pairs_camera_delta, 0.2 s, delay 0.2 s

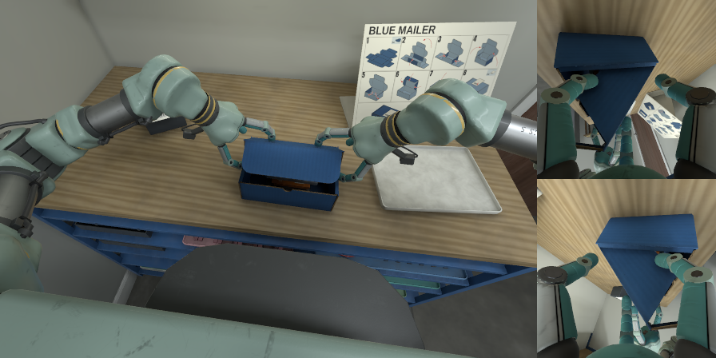R 163 -61 575, -40 15 90, -72 55 -41, 89, tips 0 -53 147, 45 27 147, -44 26 147. L -41 -87 593, 50 26 82, -47 -71 52, 89, tips 0 53 147, 46 -27 147, -45 -26 147. Base. Head 7 55. Camera 1430, 0 -57 -82

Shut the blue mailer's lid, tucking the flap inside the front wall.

R: position x=+6 y=+6 z=-14 rotation rx=-16.1 ry=+14.2 rz=-2.8 grip=+19 thumb thumb_x=+0 thumb_y=-5 thumb_z=+0 index index_x=+6 index_y=+3 index_z=+0 middle middle_x=-11 middle_y=+7 middle_z=-1 | L: position x=-10 y=+3 z=-12 rotation rx=-10.6 ry=-17.0 rz=+6.4 grip=+18 thumb thumb_x=+0 thumb_y=+5 thumb_z=+0 index index_x=+7 index_y=-5 index_z=-1 middle middle_x=-9 middle_y=-8 middle_z=-1 | base forward=+0 left=+0 turn_left=+0.0 | head pan=+0.1 tilt=-0.1
